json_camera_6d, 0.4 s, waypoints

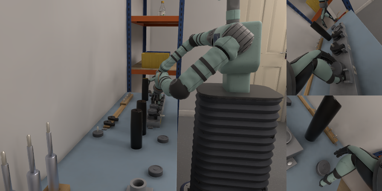R 72 -50 1761, -1 97 25, -100 0 -3, 81, tips 13 -8 104, 18 87 105, 3 87 105. L 80 58 1371, -1 97 25, 36 23 -90, 43, tips 13 -13 105, 18 -67 106, 3 -69 105. Base. Camera 451, 1 -97 -25
{"right": {"position": [0.072, -0.050, 1.761], "rotation": [0.025, 0.251, -0.968, -1.000, -0.001, -0.027], "gripper": 0.081, "thumb": [0.013, -0.008, 0.104], "index": [0.018, 0.087, 0.105], "middle": [0.003, 0.087, 0.105]}, "left": {"position": [0.080, 0.058, 1.371], "rotation": [0.932, -0.083, 0.352, 0.361, 0.233, -0.903], "gripper": 0.043, "thumb": [0.013, -0.013, 0.105], "index": [0.018, -0.067, 0.106], "middle": [0.003, -0.069, 0.105]}, "base": [0.000, 0.000, 0.000]}

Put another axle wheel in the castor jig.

{"right": {"position": [0.073, -0.050, 1.762], "rotation": [0.033, 0.255, -0.966, -0.999, -0.004, -0.035], "gripper": 0.080, "thumb": [0.013, -0.008, 0.105], "index": [0.017, 0.086, 0.105], "middle": [0.003, 0.087, 0.105]}, "left": {"position": [0.080, 0.061, 1.371], "rotation": [0.932, -0.082, 0.352, 0.361, 0.233, -0.903], "gripper": 0.027, "thumb": [0.014, -0.029, 0.102], "index": [0.017, -0.057, 0.104], "middle": [0.003, -0.063, 0.104]}, "base": [0.000, 0.001, 0.000]}
